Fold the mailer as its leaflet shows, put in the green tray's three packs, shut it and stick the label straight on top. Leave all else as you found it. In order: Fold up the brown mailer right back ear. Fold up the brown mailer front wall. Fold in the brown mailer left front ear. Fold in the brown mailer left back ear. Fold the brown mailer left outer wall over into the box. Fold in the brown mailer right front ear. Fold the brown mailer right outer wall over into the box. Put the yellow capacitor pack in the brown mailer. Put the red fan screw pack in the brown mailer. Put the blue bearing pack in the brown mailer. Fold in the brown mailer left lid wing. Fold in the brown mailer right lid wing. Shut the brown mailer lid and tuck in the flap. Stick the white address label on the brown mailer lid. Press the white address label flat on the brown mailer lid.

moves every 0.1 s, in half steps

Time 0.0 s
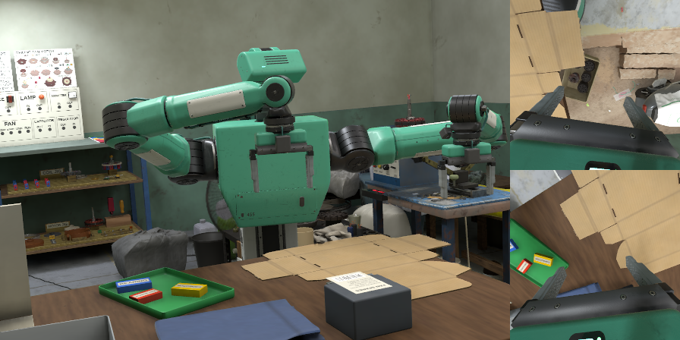C508 R510565624499600500599501513110e420525643 L627585674499600500599501512110e666554754

R498498501 L498498501
B496498505
B485494518
R496498506 B470488535
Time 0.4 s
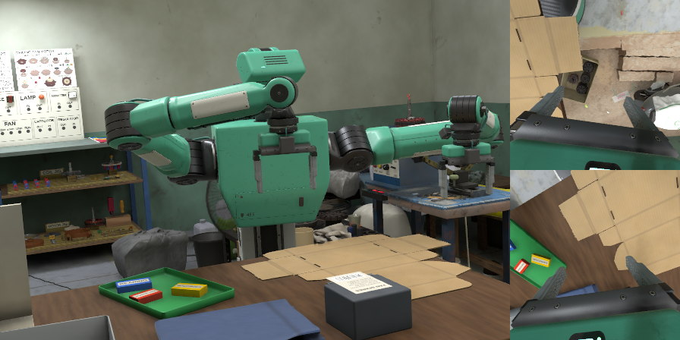C508 R512566625499600500599501515110e422525644 L627586677499600501599501514110e665554760

B457482550
B449478560
B447477564
B449478563
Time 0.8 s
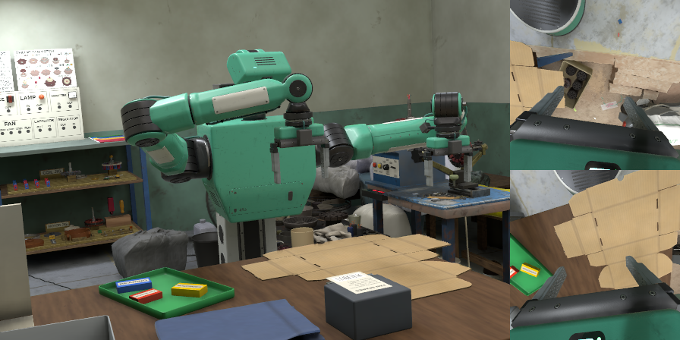C508 R521565649499600499595501531110e430525650 L627585719499600500595501530110e651554805

L498500496 B456481555
B466486542
R499500498 B480492524
hold
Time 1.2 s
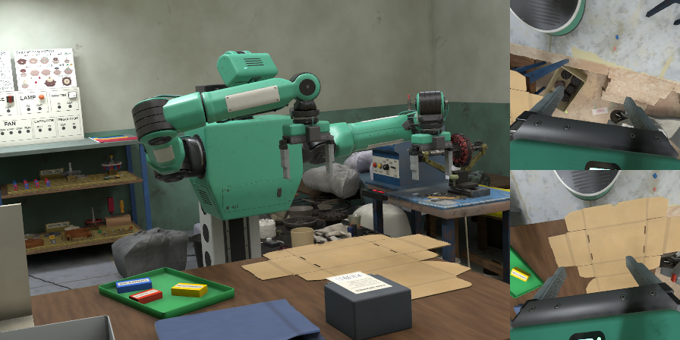C508 R527565666499600499591501542110e436525656 L623585749499600499591501542110e636554836

hold
hold
hold
hold
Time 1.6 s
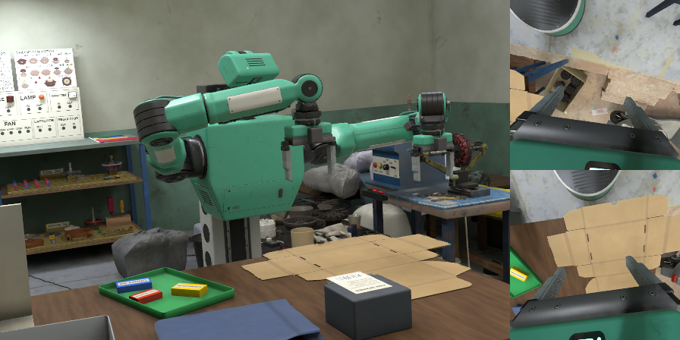C508 R527566665499600500591501543110e436525656 L623586748499600500591501542110e636554837

hold
hold
hold
hold
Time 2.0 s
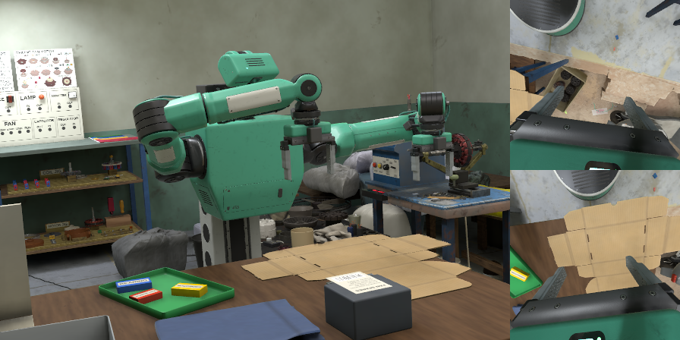C508 R527566665499600500591501542110e436525656 L623586748499600500591501542110e636554837

hold
R488528475500500500460 L467510466500522500500
R476556447500502500460 L437522431500544500500
R469574429500502500460 L422528409500554500500
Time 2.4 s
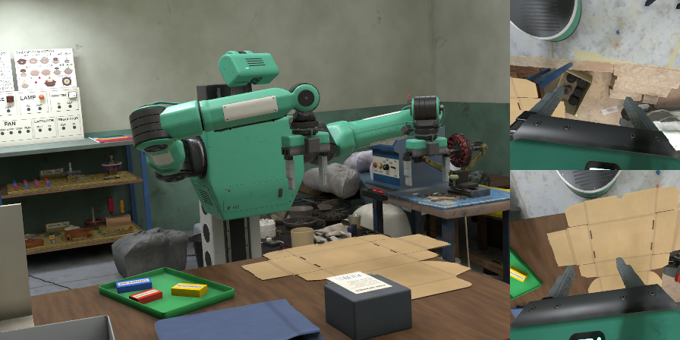C508 R525573658499600500591501542070e434529654 L615589739499600500597501523110e638548830

R469572430500502500460 L421526412499556498500e510426397
R472568438500502500460 L422526415499556498500e504432388
R472566438498500501460 L422526415498556501500e497440382
R472570436498500501474 L421528413498556501500e491452378
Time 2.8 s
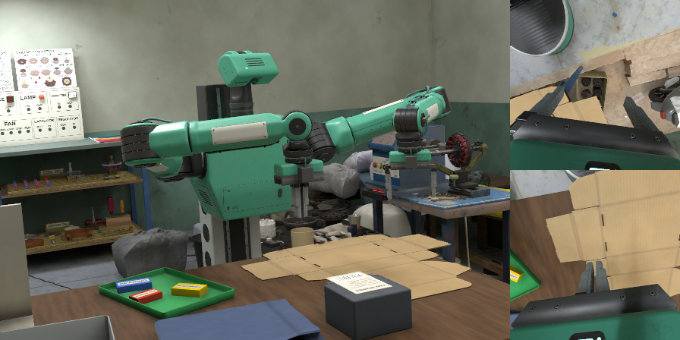C508 R519588644498600500591502541000e428538652 L600595721500600501599500483110e639534807

R472570436 L423526413498556501500e485464374
R472570436499502498500 L423526413498554501500e478474373
R472568436 L421526413498554501500e472482373
R472568436498502501500 L422526415498554501500e464488376
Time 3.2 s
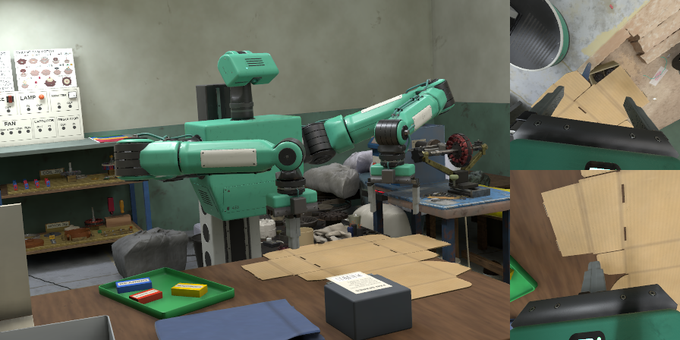C508 R514603630499600500591501540000e424546650 L584601703500600501585501447110e635527781

R473564440 L421528413498556501500
R483542464 L423528413498556501500
R493514488 L423526413497556499500
L424524414497554499500e445516391
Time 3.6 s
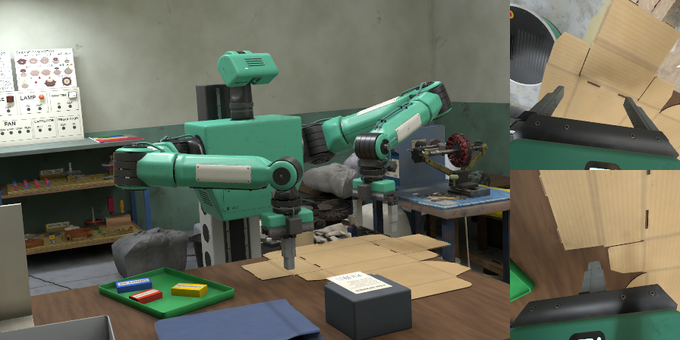C508 R511611623498600499592502540000e422551650 L568607684500600500556500417110e626528757

L429524421498552501500e443516402
L456514451498532501500
L484504483498512501500
hold
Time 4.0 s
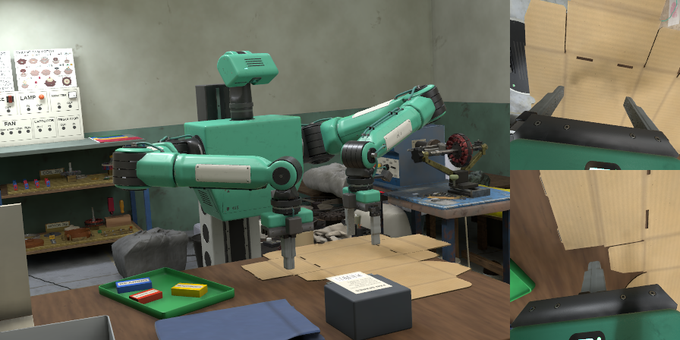C508 R511611623498600499592502540000e422551650 L561610676500600500539500408110e618530744

L501498502
hold
hold
hold
R499496503
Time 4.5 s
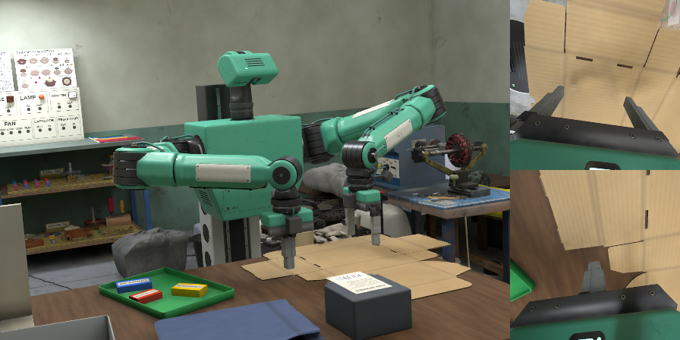C508 R511611623498600499592502540000e422551650 L561610675500600500540500408110e618530744

hold
hold
hold
L470504491490500519500
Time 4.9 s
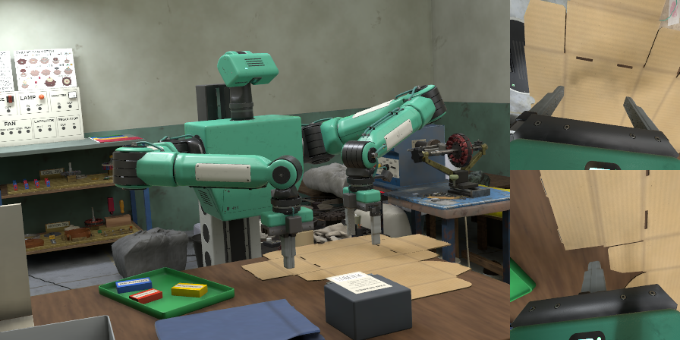C508 R511610623498600499592502540000e422550650 L561610676500600500540500408110e618530744

R501500502 L442510479484500539500
R510518503 L429514475479500550500
R519536503 L431514474478500548500e523564508
R518540506500502500500 L442518479482500540500
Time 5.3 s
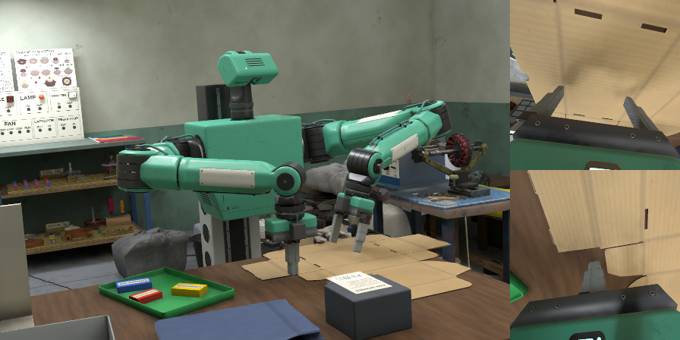C508 R513615624498600499592502540000e424552650 L546613670466593485540500408110e623541746

R513530505 L456524483488500529500
R511516506 L473528492493500516500
R514504507 L488524496
R512498508 L496520500
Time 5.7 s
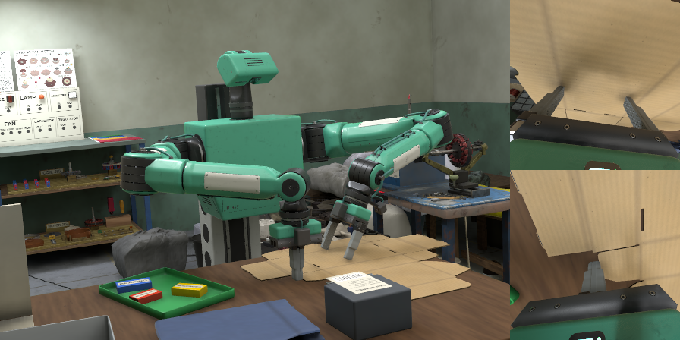C508 R515618624498600499592502539000e427554649 L542616668457589482539500408110e624549746

R509490505
R513472505
R516456508
R525450514
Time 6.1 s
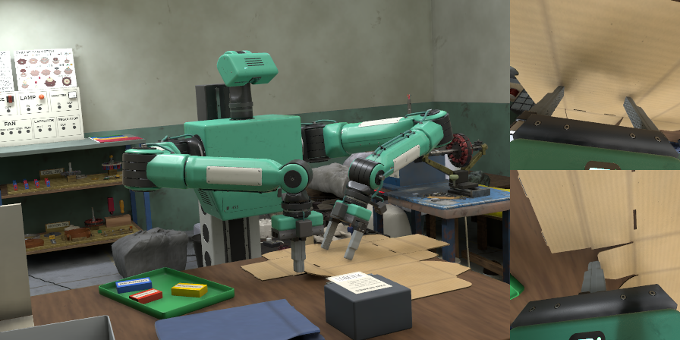C508 R516612625497600498592503539000e428552650 L542616668457589482540500408110e624549746

R530452516
R538460519e529480503
R544468523e540482503
R552488526e545494503
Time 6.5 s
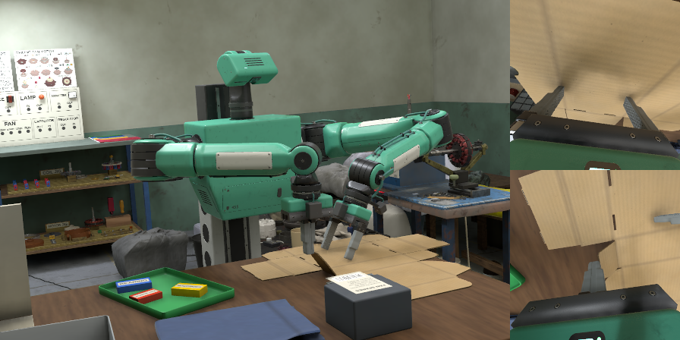C508 R524604628498600499592503539000e434547650 L542616668457589482540500408110e624549746

R559506528e549508504
R558510526e556506505
R558514526
R554526526
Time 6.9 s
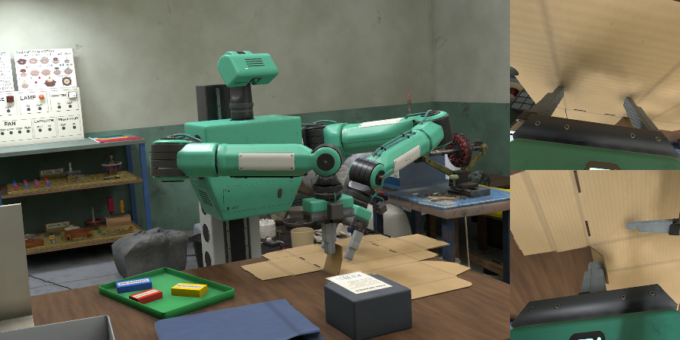C508 R535606633498600499592502539000e445548651 L542616668457588482540500408110e624549746

R548538522
R532542515
R518538508
R505524502
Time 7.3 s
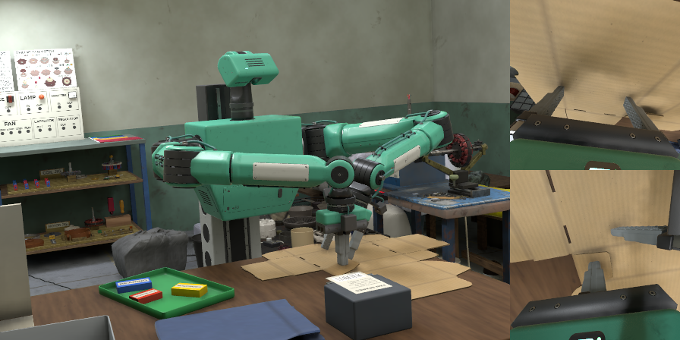C508 R542614636498600499592502539000e452552652 L542616668457588481540500408110e624549746

R500510500
hold
hold
R481468497502528499540
R464434491501556497540
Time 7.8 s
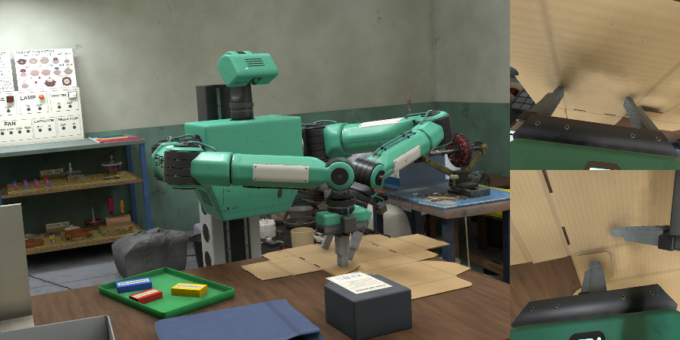C508 R542614636498600500595502532008e451552652 L542616668457588481540500408110e624549746

R456418488501570497540 L496520500499500498500
R461426490501572497540
R473452492503570501540
R482476492503572503540
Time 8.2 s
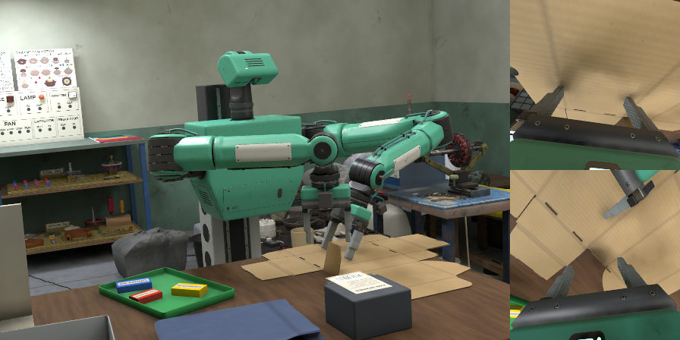C508 R535600634500600500599500488080e443544651 L542616668457588481540500408110e625549746

R489498494504570505521e501492502
R491504495504570505500e501494502
R494516496504572505500e503502501
R497532497504570505500e506512500
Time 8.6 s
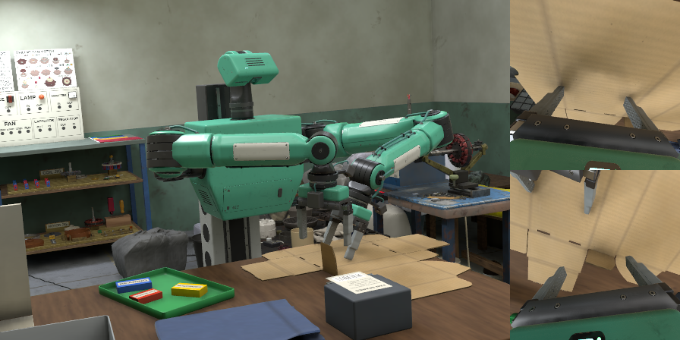C508 R532599633498600503580504440110e443543652 L542616668457588481540500408110e624549746

R498552501504570505500e510520498
R499560503502566504500
R493534514499542503500
R487498527500516500500
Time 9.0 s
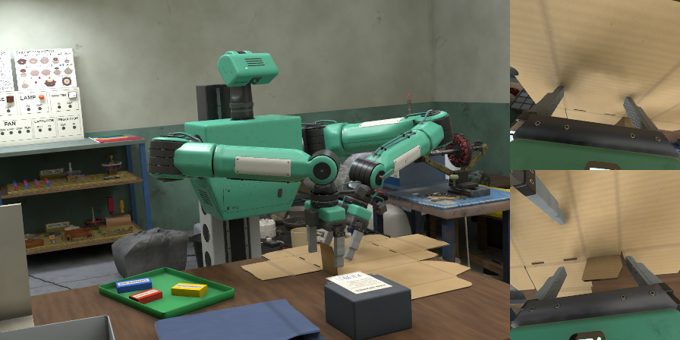C508 R532610634497600506542507409110e443546651 L542616668457588481540500408110e624549746

R486470529
R487464531
R485466537
R483470544
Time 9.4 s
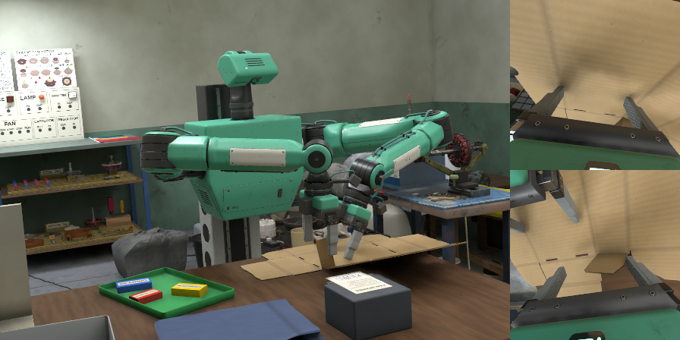C508 R529603640498600505540506409110e439543651 L542616668457588482540500408110e624549746

R480476547
R479482550
R479490550
R479496550505498502500
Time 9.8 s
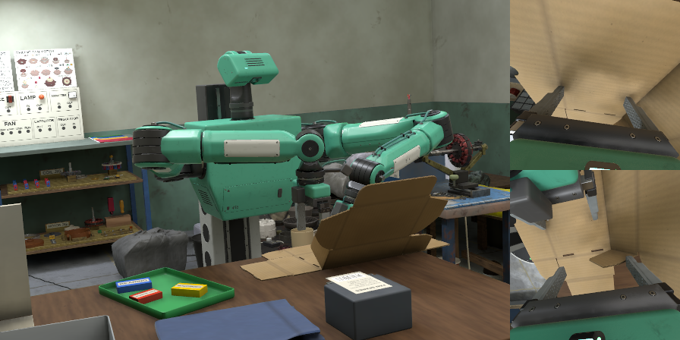C508 R526598649498600505540505409110e434540651 L542616668457588482540500408110e624549746

R477500550508498503500
R477504550510498504500
R481508544511498506500
R484510535510500504500 L499516498
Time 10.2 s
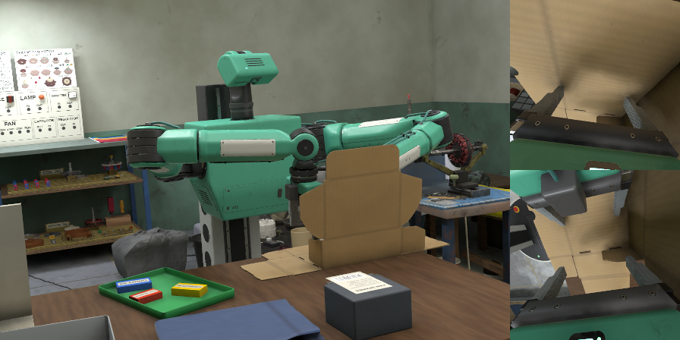C508 R522599658496600509540510409110e431540651 L542616668457588482540500408110e624549746

R491516521508500503500 L501496497499498498500
R494522511508498503500 L502474499499496498500e499482503
R495522509e508510499 L502470499e499480503
hold
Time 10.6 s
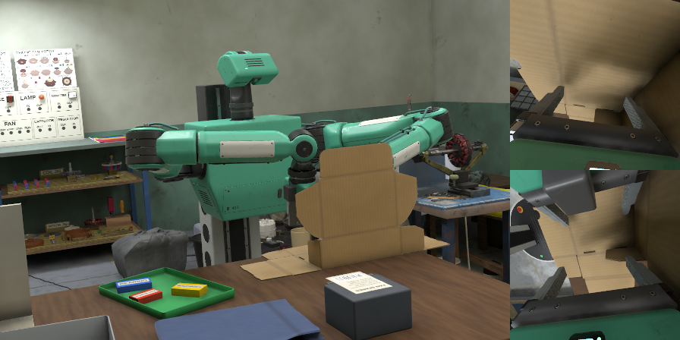C508 R521599660496599510540510409110e431540651 L542612668458589481541500409110e624546747

R494520507
hold
L498498505500500500460
L486498534504500494460
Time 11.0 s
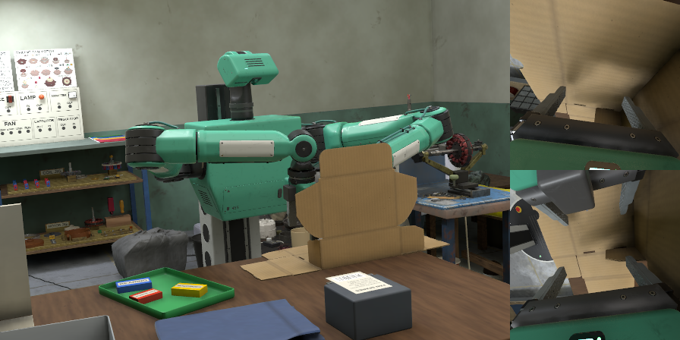C508 R521599660497600509540510409110e430539651 L542612669458589481541500409093e625546747

L473496565507502486460
L464496582508502484460e491460499
L463496584508502484468e488456496
L464500582508502477500e476452484
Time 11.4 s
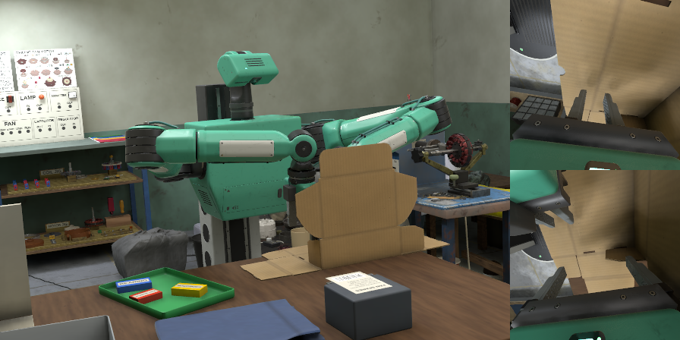C508 R521599660497600509540510409110e430539651 L535611686469594487540500408032e623538747

L462502582506500472500e463446472
L462506581503498464500e444436458
L464508575503498460500e426434446
L468516565502498462500
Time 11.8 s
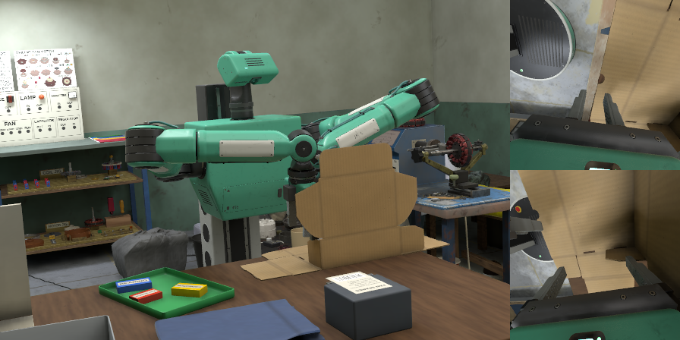C508 R521599660497600509540509409110e430539651 L527613702495599488540492409032e612525739

L475526549500498470500
L485536528501500482500
L497536508
L505518491
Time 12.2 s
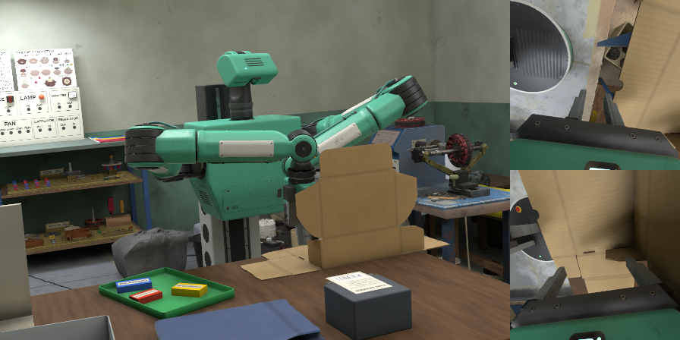C508 R521599660497600509541510409110e431539651 L525620706506599489539488409032e602523731

L508492484
L507468484498500505500
L505454487497500508500e523480530
L507448480494500511500
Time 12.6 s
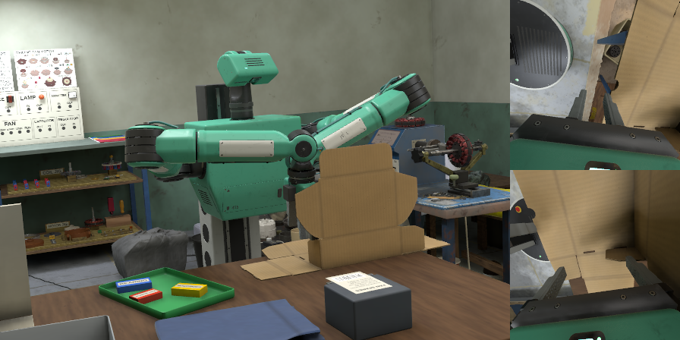C508 R521599660497600509540509409110e430539651 L526614704502599488540488409031e605522734

L510450472494500511500
L513454464492500512500
L517460458491500510500
L519472451489498511500
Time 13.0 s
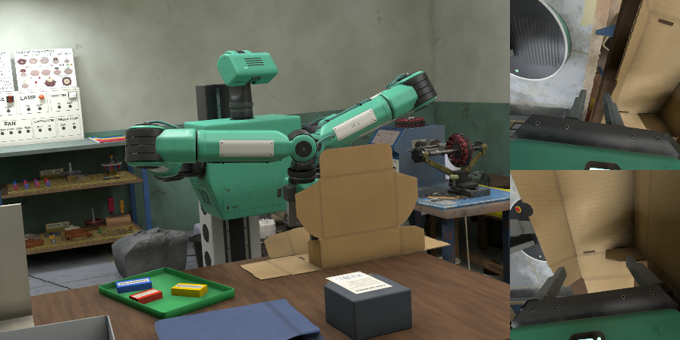C508 R521599660497600509540509409110e430539651 L529605699495599485540488409031e611520741

L521486446484498509500
L524502443481496506500e516514513
R497520508509500505500 L523514445479496502500e506510504
R496524510498504501500 L515512463485496500500e502508499
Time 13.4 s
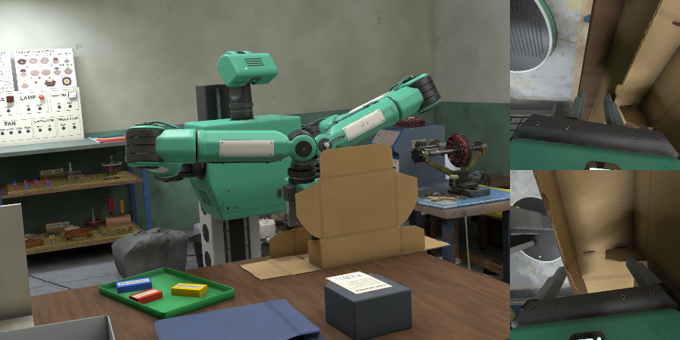C508 R521600660497600507540508409110e430539651 L533605687491595471543478412032e614522744

R496530512488508496500
R496532512482510494500
R497532514484510493500
R496526512495506498500
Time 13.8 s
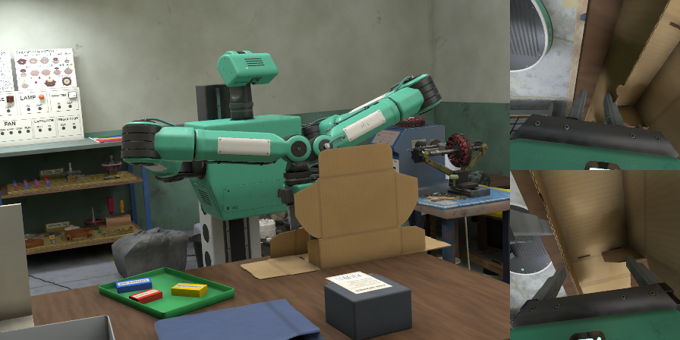C508 R522603661505599489533488406110e428537652 L534605686492595470544476413032e615523744

L499502498
hold
hold
L519502531512494502500
L545504562521486504500
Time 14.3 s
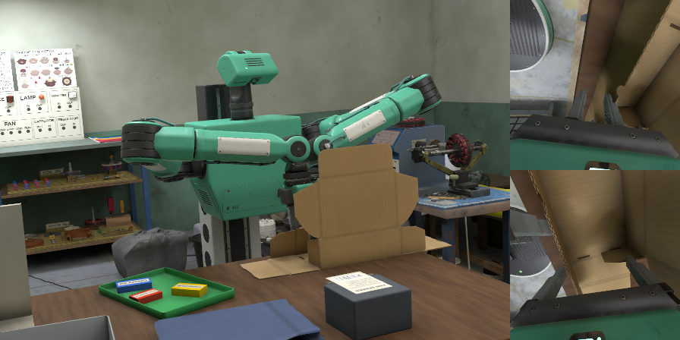C508 R522603661505599489533488406110e428537652 L535605688492596472545479413032e616523745

R495518509509500505500 L580504562523464508500
L601504545522442511500e557514582
L611504534520432511500e554514590
L612504532518430512500e548518591
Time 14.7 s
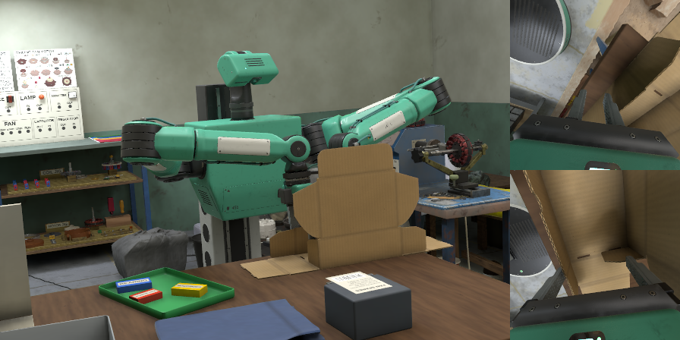C508 R521603662505599489532488406110e428537652 L554606699492598485574496433032e627526762

L612502532518430512500e543524590
L612502530520430511500e538524588
L608504525519434510500e529524577
L600502511516436508500e522524560
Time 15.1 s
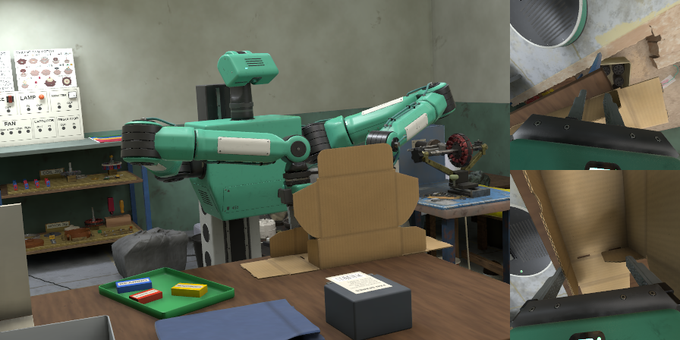C508 R521603662505599489532488406110e428537652 L577607705488599493597510477032e636531781

L572500479511436511500e509514522
L537500448508436514500e497504482
L499500429506442515500e489496453
L475498428504450516500e485496441
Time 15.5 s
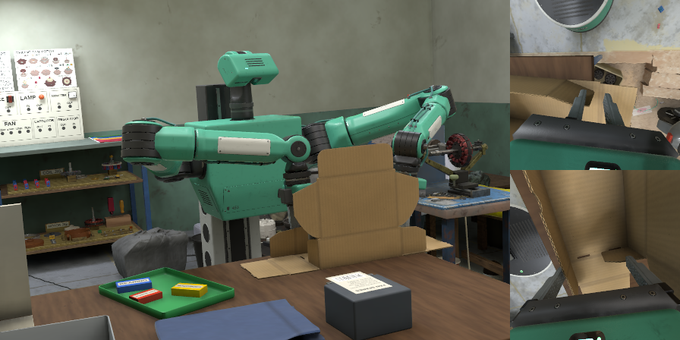C508 R521603662505599489532488406110e428537652 L587607697481598494595520523032e636532781

L452498435500468515500e485500441
L436500449495488513500e484502444
L422502469496500510500e485500452
L418502490497502508500e484496461
